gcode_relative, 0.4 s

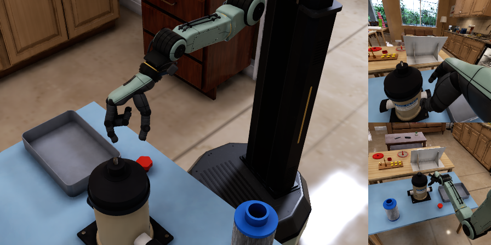R 604 225 281, 21 47 -86, 95 -29 7, 34, tips 20 18 148, 20 90 150, 8 52 89, -13 49 79. Camera 904 1093 1155, -35 -65 -67, -88 47 1

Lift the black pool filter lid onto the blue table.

G91 G1 X28.6 Y36.6 Z58.2 A10.1 B0.0 C-10.6 S36.1
M100 (thumb) 0.1 1.6 0.4
